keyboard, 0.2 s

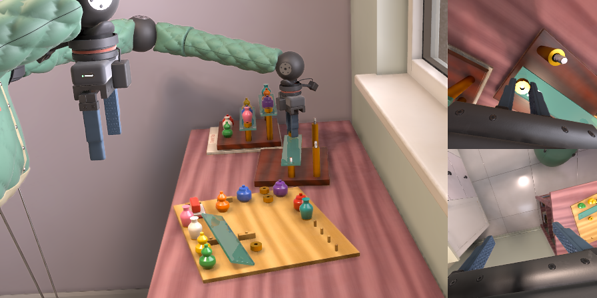R -194 283 945, 0 100 0, 4 0 100, 110. L 170 619 2002, 0 100 0, 28 0 -96, 25. Base. Camera 1463, -2 31 95, 100 7 0

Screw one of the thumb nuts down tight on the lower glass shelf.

L> z15
